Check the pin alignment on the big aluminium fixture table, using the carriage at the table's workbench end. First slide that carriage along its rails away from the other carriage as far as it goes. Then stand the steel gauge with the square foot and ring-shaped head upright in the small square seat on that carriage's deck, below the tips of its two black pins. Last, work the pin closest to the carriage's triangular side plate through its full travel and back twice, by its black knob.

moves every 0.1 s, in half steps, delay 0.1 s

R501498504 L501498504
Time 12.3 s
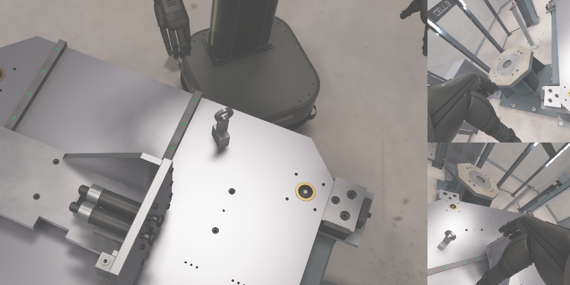C563 R497793464500600500541500409081t513490603i518589604m503590605r489590602l476588586e482691531 L622775460500600500460500591081t513510603i518411604m503410605r489410602l476412586e666734536

R500504497497502500500t500506501i500494501m500494500r500494500l500496502
R498512489494508500500t500511501i500489501m500488500r500488500l500491504
R490528468489518497500t500512501i500487501m500488500r500488500
R484548447483528496500t500512500i500489500m500488500r500489500l500495502
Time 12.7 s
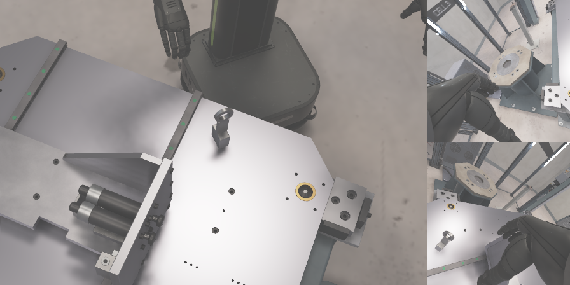C563 R497794463500600498538498408070t513498605i518580606m503581605r489581602l476581589e479693532 L622775460500600500460500591081t513510603i518411604m503410605r489410602l476412586e666734536

R482566421479538495500t500512500i500489500m500488500r500488500l501493502
R484578400476544495500t500501500i500501500m500499500r500494500l501493502
R486578382479550495500t501513499i500494500m500496500r500494500l500491501 L501500501
R487572371485554498500t500502500i500497500m500497500r500498500l500495501
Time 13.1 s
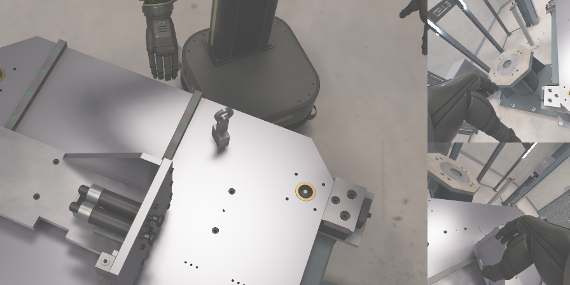C563 R493805450502599488518487402051t513508605i518572606m503571605r489569602l477573591e457720534 L622775460501600500460500592081t513510603i518411604m503410605r489410602l476412586e666734536

R482560362493556498500t500503500m500495500r500497500l500496500
R476546356504556499500t500505499i500497499
R472538360517552498500t501522496i500489498m500495499
R471536369524548497500t499500500i500499500m500499500
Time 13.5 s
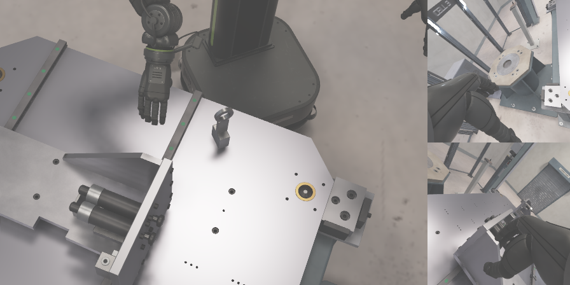C563 R489815426499599486487486402037t513516604i518565605m503567605r490566602l477567592e454747519 L623775460500600500460500591081t513510603i518411604m503410605r489410602l476412586e667734536

R479546394524540497500t499493501
R489560426519528497500m500501500
R497572459510516499500t500495500
R499580482504508502500
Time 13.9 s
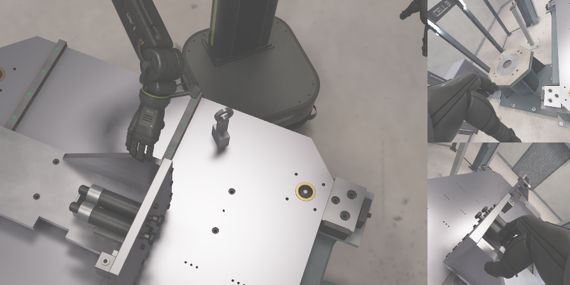C563 R486823409501600499467500406038t512514604i518565605m503566605r490566602l477567592e466769504 L622775459500600500460500591081t513510603i518411604m503410605r489410602l476412586e666734536

R499574496
R499560501499502501500
R497540503
R500522503
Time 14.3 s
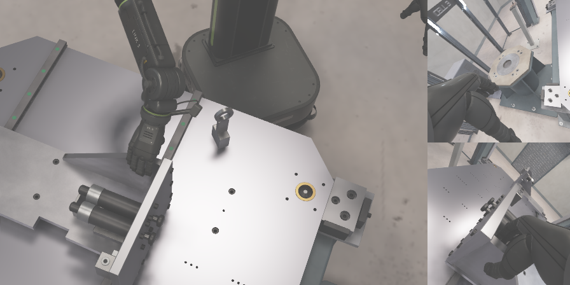C563 R486835408500600501465501406039t512513604i518565605m503565605r490566602l477567592e471775501 L622775460500600500460500591081t513510603i518411604m503410605r489410602l476412586e666734536

hold
hold
hold
hold
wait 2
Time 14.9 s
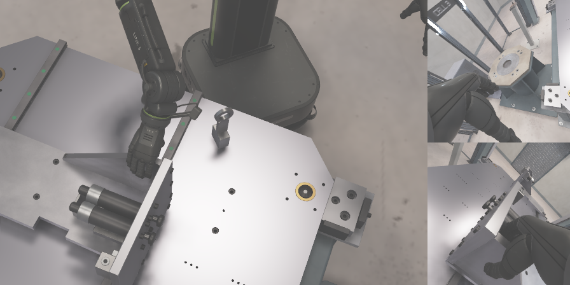C563 R486837408500600500465500407040t512513604i518565605m503565605r490566602l477567592e472777501 L622775460500600500460500591081t513510603i518411604m503410605r489410602l476412586e666734536

R500494506
R501494507
hold
hold
hold
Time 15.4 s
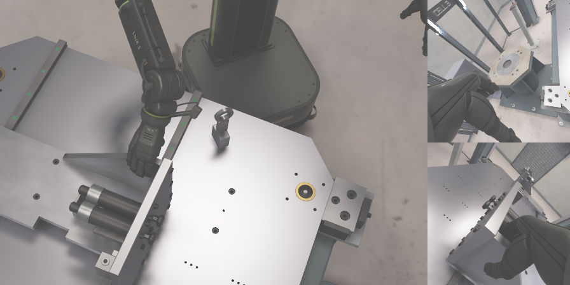C563 R486837408500600500465500406040t512513604i518565605m503565605r490566602l477567592e471776501 L622775460500600500460500591081t513510603i518411604m503410605r489410602l476412586e666734536

R504498510
R508498520
R513498534
R519496548
R524496565
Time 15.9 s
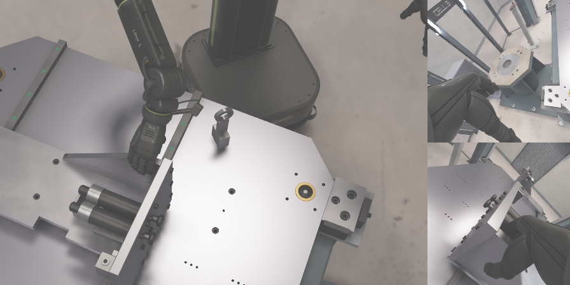C563 R487837410500600500464500407040t512513604i518565605m503565605r490566602l477567592e470776503 L622775460500600500460500591081t513510603i518411604m503410605r489410602l476412586e666734536

R533498586
R542498608i500491499m500491499r500492499
R547498625i500486499m500487499r500488499l500493501
R550498631i500484499m500484498r501485499l500491502
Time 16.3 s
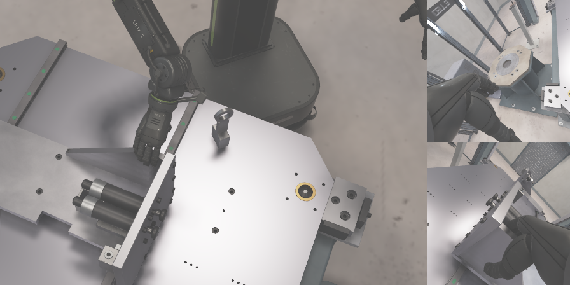C563 R490837419500600499465499406050t512513604i518576605m503576606r489576602l477575590e463770508 L622776458501600501460499591081t513510603i518411604m503410605r489410602l476412586e667733537

R548498629i499482499m500483498r501484499l500490502
R543498615i499483499m500483498r501485498l500490501
R537498596i499484498m500485497r500486498l500491501
R528498572m501488497
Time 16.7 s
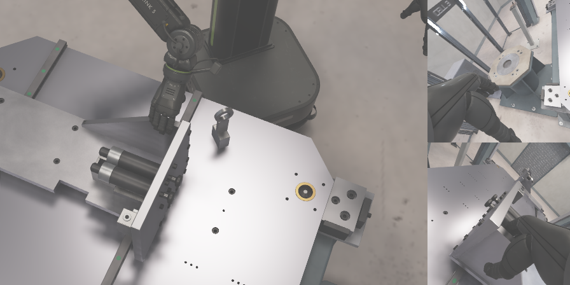C563 R497837438500600499465499406041t512513604i518567605m503567606r490567602l477567592e458762513 L622775460500600500460500591081t513510603i518411604m503410605r489410602l476412586e667733537

R521498552l500499500
R513498537i500494499r500496499l500504500
R513500534i500492499m500493498r500495499l500504499
Ri500491499m500492498l500503500
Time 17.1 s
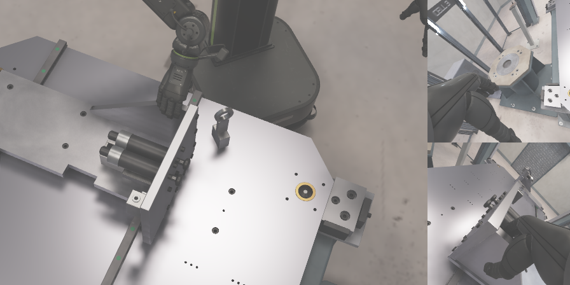C563 R500836446500600499465499406039t512513604i517565605m504565605r489564602l477565592e457759515 L622775459500600501460500591081t513510603i518411604m503410605r489410602l476412586e667734536

Rr501493498
Rr501491498
Ri500486498m500487497r501489498
Ri500484498m500485496r500488498l500498500 L502496509
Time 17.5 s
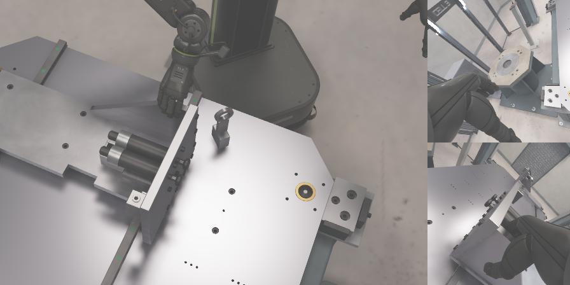C563 R500836447500600499465499406044t512513604i518570605m504570606r489569602l477570592e457758515 L622775459500600501460500591081t513510603i518411604m503410605r489410602l476412586e667733537

Rr500487498
R506498516i499483498m500484496l499497500
R501496504i499482497m500483496r501486498l499496500
R497482494504502499500i499481497m500483496r501486498
R495456486510502496500m500484496r501487497l500497500
R499430496513502491500m500486496r500489497l501500500
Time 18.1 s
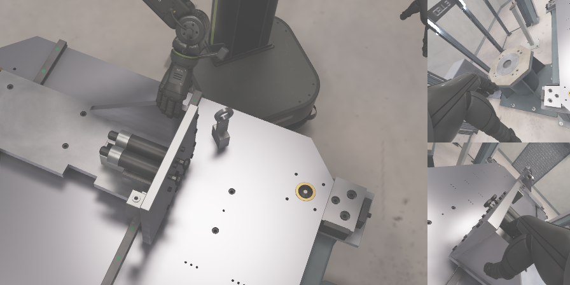C563 R500836446500600501465501406038t512513604i517564605m503564605r490564602l476566592e457758515 L622775459500600500460500591081t513510603i518411604m503410605r489410602l476412586e667733537

R508410517511504482500
R523422555497508470500i500491498m500493497r500496499l500501500
R540458596476514459500i500492498m500493497r500499500l500501500e484404547
R551506611466522455500i501507501m500505501r500508502e486444540
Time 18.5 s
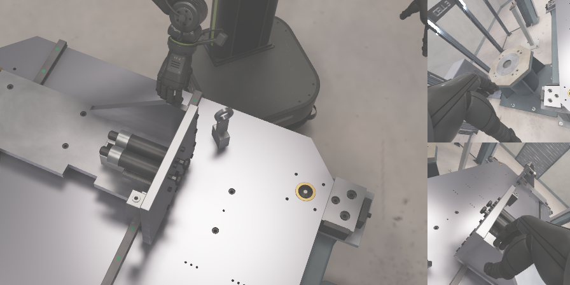C563 R502823449511599503463507407027t512513604i517552603m503554602r490556600l477567592e455749517 L622775459500600500460500591081t513510603i518411604m503410605r489410602l476412586e667733537

R557552603468526456500i501512502m500510503r500509502 L500500503
R559582579475526464500i500511502m500510503
R560598556480528472500i500506501r500503501
R558602542485528478500
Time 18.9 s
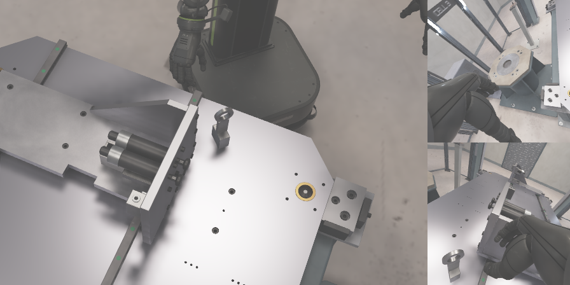C563 R511832464531593482451500413038t512513604i518564605m503564605r490565602l477567592e454746521 L622775460500600500460500591081t513510603i518411604m503410605r489410602l476412586e666733536

R555602533489528483500 L504498504
R546588529491524487500
R534568523495518491500 L503498506
R522542515496512496500
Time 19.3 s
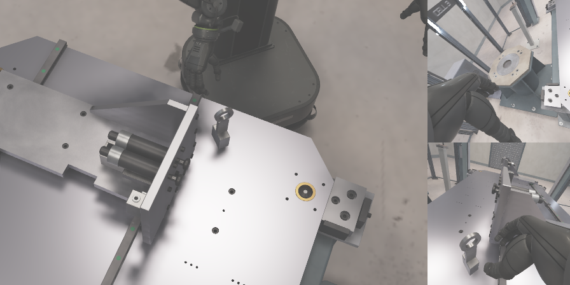C563 R520848468537588471438500421039t512513604i518565605m503565605r490565602l477567592e458765515 L622775460500600500460500591081t513510603i518411604m503410605r489410602l476412586e666733536

R511522509
hold
hold
hold
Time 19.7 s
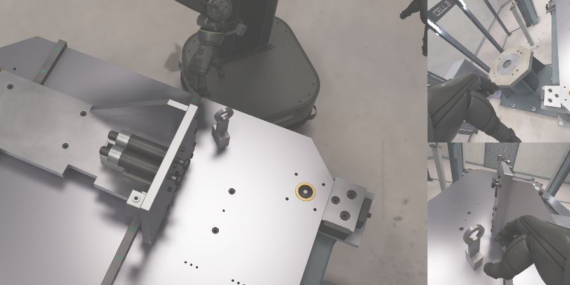C563 R521852469537588469435500424039t512513604i518565605m503565605r490565602l477567592e460772514 L622775460500600500460500591081t513510603i518411604m503410605r489410602l476412586e666733536

hold
R501498501t500499500i500502500
Rt500494501i499507501m500492497r500496498l500499500
Rt500486501i497515501m501479483r500483489l502486498
Rt500481500i496519499m502473467r501469471l505469485
Rt500483498i496515497m501483468r502475460l505469470
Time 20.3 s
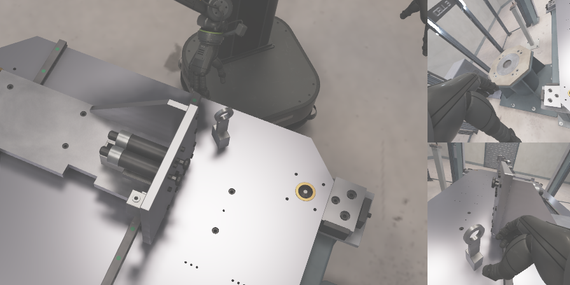C563 R522852469537588469435500424045t512507605i516574607m504554599r490558599l478563591e460772514 L622775460500600500460500591081t513510603i518411604m503410605r489410602l476412586e666733536

Rm501493479r501488467l502481466
Rm500499490l501495477
Ri500503499m500499494
Rl501500497
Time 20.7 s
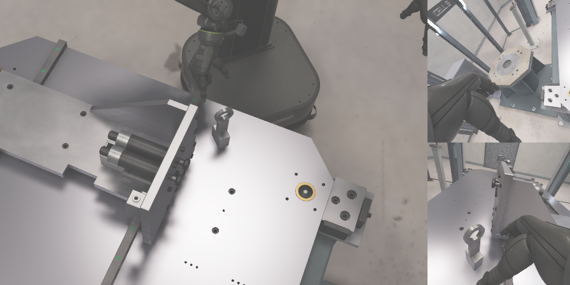C563 R522852469537588469435500424058t512490603i513585605m505537566r491533557l482532556e460772514 L622775460500600500460500591081t513510603i518411604m503410605r489410602l476412586e666733536

Rl501500498
hold
hold
Rl500500499
hold
hold
Rl500501499
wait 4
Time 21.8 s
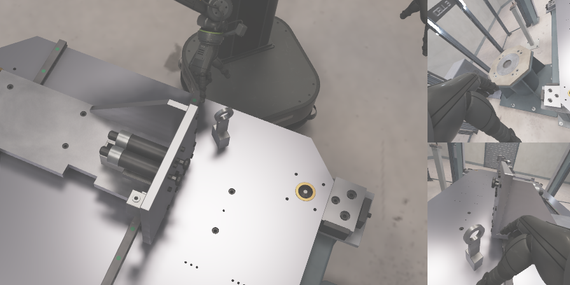C563 R522852469537588469435500424060t512490603i513588604m505536563r491533556l482533550e460772514 L622775460500600500460500591081t513510603i518411604m503410605r489410602l476412586e666733536

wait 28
R503502500500502500500t501508501i500497501
R504508496500506500500t501513501i500491501
R507518490500512500500t500515501i500488501
R509528483500518500500t500513500i500490499
R514540477501522501500t500506500i500495498
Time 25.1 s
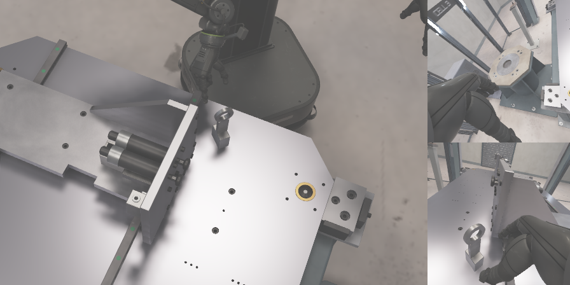C563 R522854468536588467432500426040t513504605i513576607m505536562r491533556l482533550e461774513 L622775460500600500460500591081t513510603i518411604m503410605r489410602l476412586e666733536

R517548471501526501500t500505500i500494499
R517550471501528501500t500508500r500501499
R517546474501526501500t501522497i501482499m500500498r500500498l500500498
R515542475501524501500t500502500i500497500m500501500r500500499l500500499
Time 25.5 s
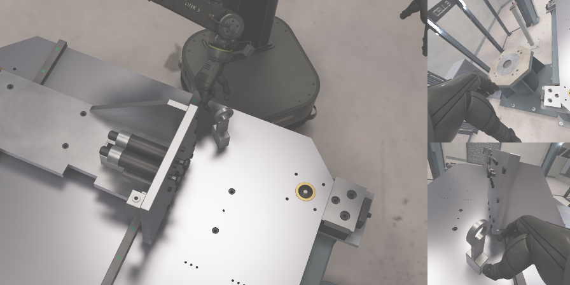C563 R524862463530588464422501437026t513513604i513568605m505536562r491534555l482533550e467784511 L622775460500600500460500591081t513510603i518411604m503410605r489410602l476412586e666733536

R514538477501522501500t500494500i500503500
R512534481501518501500t499489501r500500501l500500501
R523528481500514500500e534566523
R518526484500514500500e534596572
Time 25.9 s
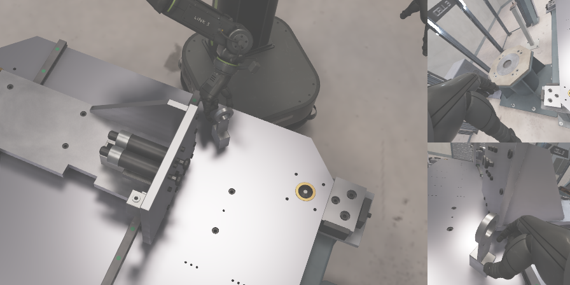C563 R526868459525589461415501447027t513512604i513567605m505537562r491533555l482533550e473792510 L622775460500600500460500591081t513510603i518411604m503410605r489410602l476412586e666733536

R508530485500516503500e541608592
R496532487500518503500l501500500e545592581
R495528488500516503500e543564553
R500520492e534540528
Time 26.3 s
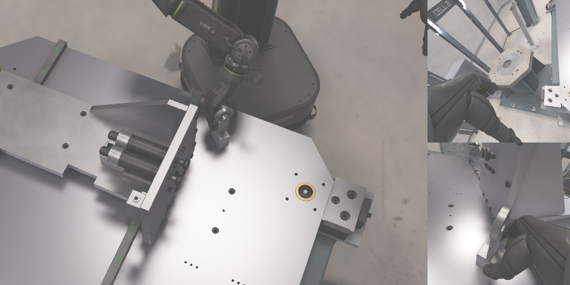C563 R528873455522589460411501454029t512511605i513568605m505537562r491533556l482533550e480807521 L622775460500600500460500591081t513510603i518411604m503410605r489410602l476412586e666734536

R500510494499506501500
hold
hold
hold
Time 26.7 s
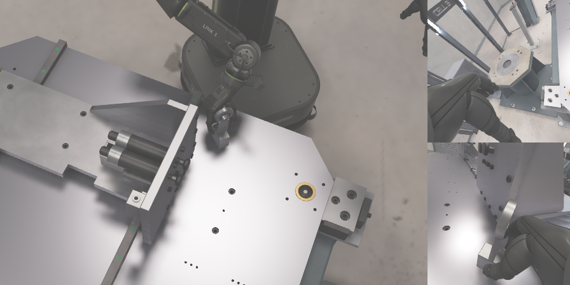C563 R528875454520589459410500457029t512511604i513568605m505537562r491533556l482533550e484812524 L622775460500600500460500591081t513510603i518411604m503410605r489410602l476412586e666734536

hold
Rt500501500
Rt500505500i499495500
hold
Rt500505500i500495500
Rt500504500i500495500
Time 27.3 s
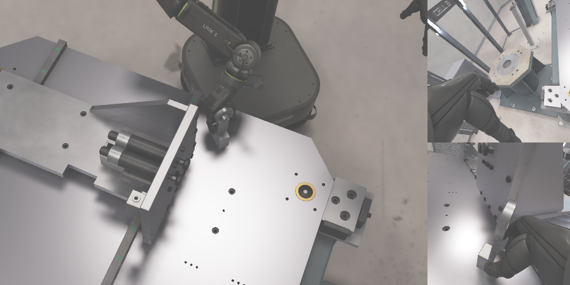C563 R528875454520589459410500457022t513515605i512564605m505537562r491533556l482533550e484812525 L622775460500600500460500591081t513510603i518411604m503410605r489410602l476412586e666734536

Rt500504500i500495500
Rt500504500i500495500
Rt500504500i500501500
Rt500504500i500501500
Rt500505500
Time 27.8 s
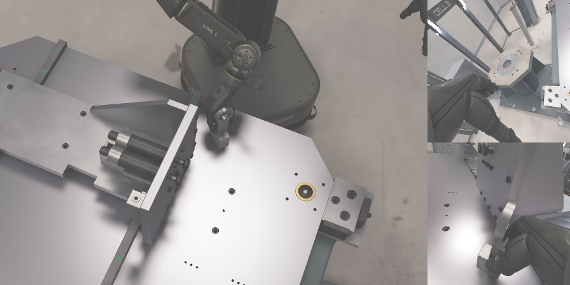C563 R528875454520589459410500457016t513521605i513562605m505537562r491533556l482533550e484812525 L622775460500600500460500591081t513510603i518411604m503410605r489410602l476412586e666734536

Rt501509498i501490498
Rt502524491i503474491m500500498r500500498l500500498
Rt504537481i506462482m500500497
Rt505539478i508461479r500500497l501500498
Ri508461479m500500497l501500498
R500492503500498500500r500500498
R500482503500494500500m500500497r500500498l500500498
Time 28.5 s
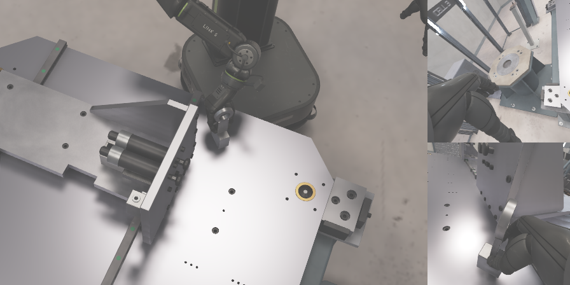C563 R528875454520589459410500457012t513524604i512560605m505537559r492533553l483533548e484812525 L622775460500600500460500591081t513510603i518411604m503410605r489410602l476412586e666734536

R500462503500486500500i508460479r500500498l500500498
R500434500500478500500
R503406500499466499500t507537479i508459478m500500498r500500498l500501498
R501376501497458500500e427420477
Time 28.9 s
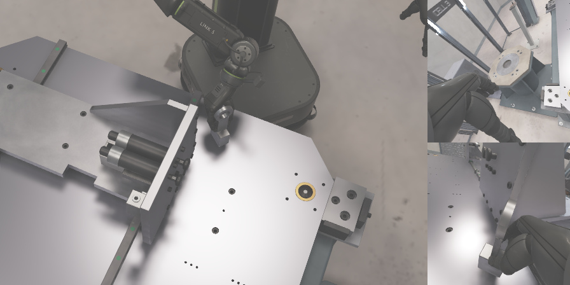C563 R528871454522589460412500452011t511525604i512561605m505537556r492533550l482533545e480809524 L622775459500600500460500591081t513510603i518411604m503410605r489410602l476412586e666734536

R501358499497452500500e419398471
R500348497499448499500m500501498r500501499l500501499e419376468
R497346497499448499500e425358469
R493344495499452499500e435340470
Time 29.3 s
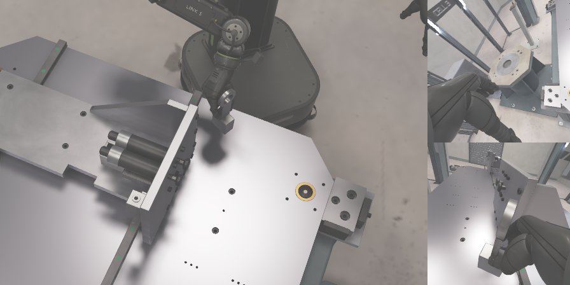C563 R528851453532589466427500432011t511525604i512561605m505537554r492533549l482534544e468795521 L622775460500600500460500591081t513510603i518411604m503410605r489410602l476412586e666734536

R489344494497456497500e443308471
R485344492497460497500r500501499
R475348488499464499500
R464354482499468499500
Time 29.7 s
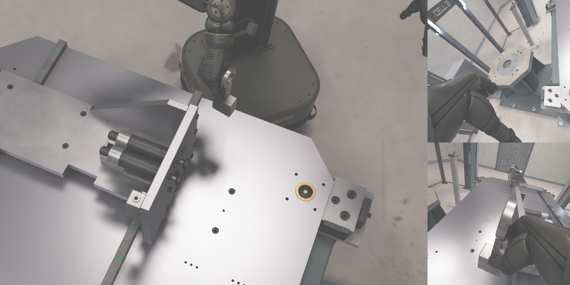C563 R527827452540588475447500415012t511525604i512561605m505538553r492534548l482535543e457765516 L622775459500600500460500591081t513510603i518411604m503410605r489410602l476412586e666734536

R440374471499474499500
R413400458499480496500
R386428447
R371454439497494494500
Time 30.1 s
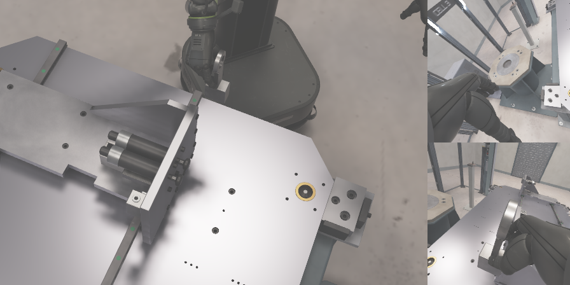C563 R519807448545588482462500408012t511525604i512561605m505538553r492535547l482535543e459728518 L622775460500600500460500591081t513510603i518411604m503410605r489410602l476412586e666734536

R364474438496498496500
R364484438496500496500
R365490445
R366494458497502497500
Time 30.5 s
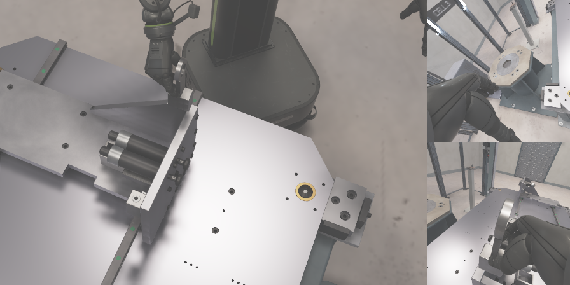C563 R497803437548586482465501406012t511525604i512561605m505538553r492535547l482535543e461720522 L622775459500600500460500591081t513510603i518411604m503410605r489410602l476412586e666734536

R368500472
R370504489
R375510503497500500500e483534496
R378512515t509537479r500501499e479538503
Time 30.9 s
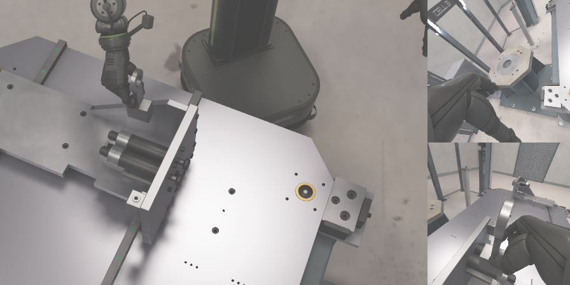C563 R475803430550585482464501407012t511525604i512561605m505538553r492535547l482535543e463720519 L622775459500600500460500591081t513510603i518411604m503410605r489410602l476412586e667734536

R386514521499502499500e479540503
R399514523499502499500e485538498
R420508519e489532494
R444506516e493524493
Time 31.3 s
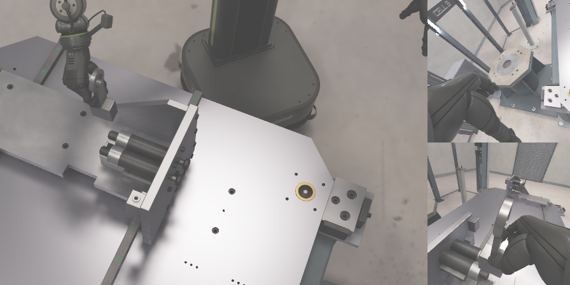C563 R456806432551584481464501407012t512525604i512561605m505538553r492536547l482535543e459726520 L622775459500600500460500591081t513510603i518411604m503410605r489410602l476412586e667734536

R467500511
hold
hold
hold
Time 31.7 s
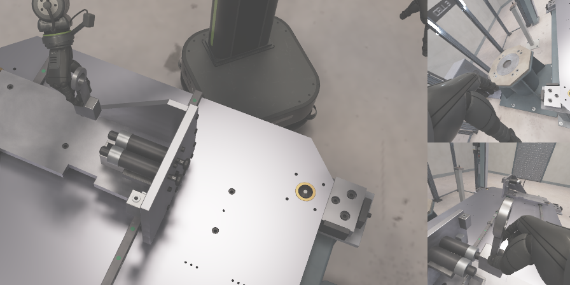C563 R448808434551584481464500407012t512525604i512561605m505538553r492536547l482535543e458729520 L622775459500600500460500591081t513510603i518411604m503410605r489410602l476412586e667734536

R500492506
hold
hold
R501500504e500510497 L501506504e497510497
R501512504e500522497 L503518506e497522497
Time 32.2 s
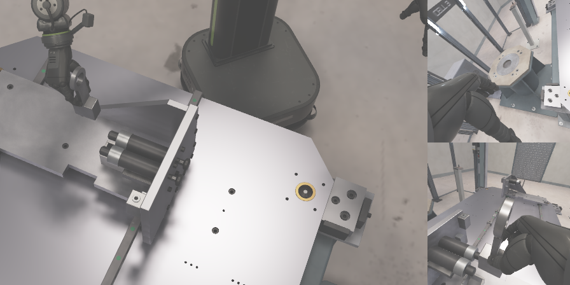C563 R448808434551584481464500407012t513525604i512561605m505538553r492536547l482535543e458729520 L622775459500600500460500591081t513510603i518411604m503410605r489410602l476412586e667734536

R501530504e500538497 L503536506e497538497
R501544504e500552497 L503550503e497548497
R501556504e499562496 L503562503e497558497
R501554504e500560497 L503560503e497558497
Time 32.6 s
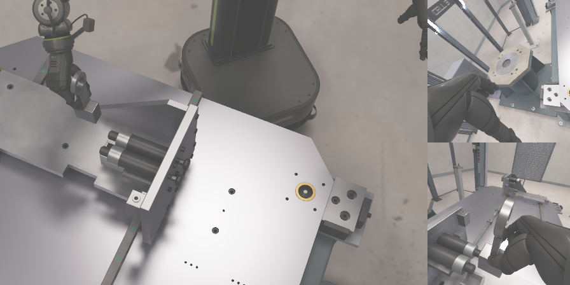C563 R448813434551584481464500407012t513525604i512561605m505538553r492536547l482535543e458734519 L622780460500600500460500591081t513510603i518411604m503410605r489410602l476412586e667739536

R503550506e500558497 L501556504e497556497
R503546506e501554499 L503552506e497554497
R501544507e500554497 L503550506e497554497
R500542506e500552497 L503548506e497552497
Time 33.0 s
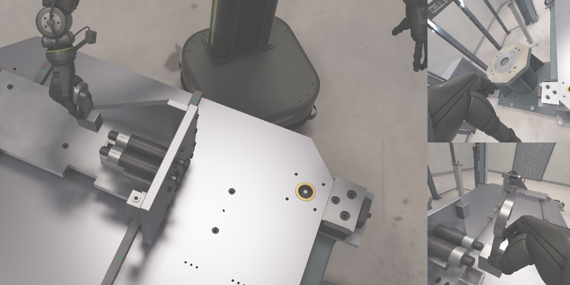C563 R448823434551584481464500407012t513525604i512561605m505538553r492536547l482535543e458743519 L622790459500600500460500591081t513510603i518411604m503410605r489410602l476412586e667748536

R501542504e500552497 L501548504e496550496
R501540504e501550499 L501544504e494548497
R501544504e501554499 L501548504e494552497
R501546504e501556499 L501552504e497556497
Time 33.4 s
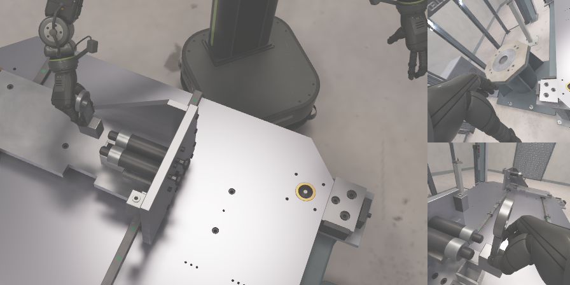C563 R448832434551584481464500407012t513525604i512561605m505538553r492536547l482535543e458752519 L622799460500600500460500591081t513510603i518411604m503410605r489410602l476412586e667756536

R501546504e500556497 L501554504e497556497
R501540504e503550497 L503548503e497552497
R500530506e504542499 L503536503e496546498
hold
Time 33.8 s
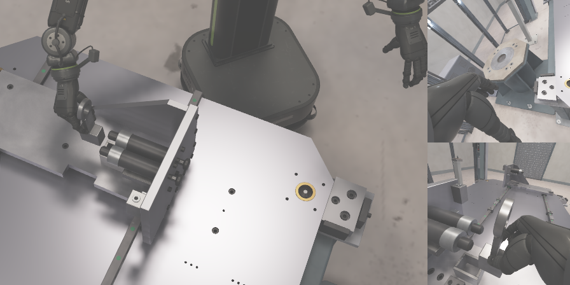C563 R448840434551584481464500407012t513525604i512561605m505538553r492536547l482535543e458761519 L622807459500600500460500591081t513510603i518411604m503410605r489410602l476412586e667765536

L503508506
R501494504
hold
hold
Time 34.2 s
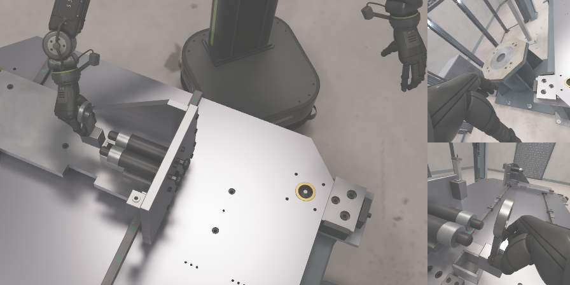C563 R448843434551584481464500407012t513525604i512561605m505538553r492536547l482535543e458763520 L622810460500600500460500591081t513510603i518411604m503410605r489410602l476412586e667768537

hold
hold
R510496502499500499500
R521498499 L501498504
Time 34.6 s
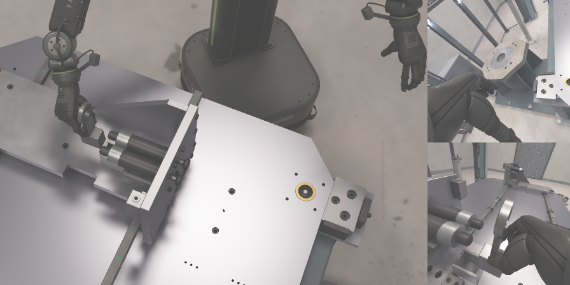C563 R448843434551584481464500407012t513525604i512561605m505538553r492536547l482535543e458764520 L622810460500600500460500591081t513510603i518411604m503410605r489410602l476412586e667769536

R536502494497498497500
R544504489497498494500
R544506489497498494500
R540506490497500494500
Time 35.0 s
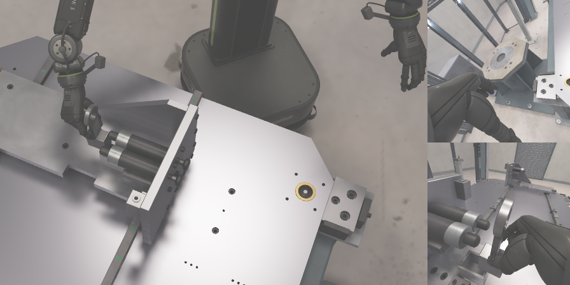C563 R453844432552583480464500407012t513525604i512561605m505538553r492536547l482535543e458764519 L622810460500600500460500591081t513510603i518411604m503410605r489410602l476412586e667769536

R531502493
R526500495
hold
R510496502
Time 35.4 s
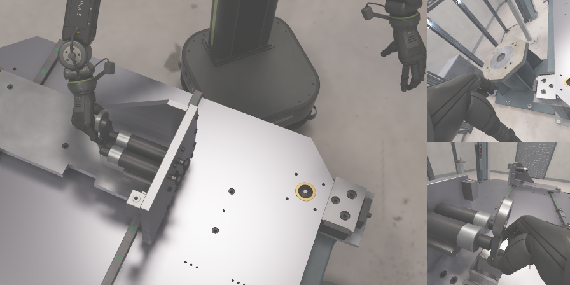C563 R458846430554582480464500407012t512525604i512561605m505538553r492536547l482535543e458766519 L622810460500600500460500591081t513510603i518411604m503410605r489410602l476412586e667768536

hold
hold
R506492503
hold
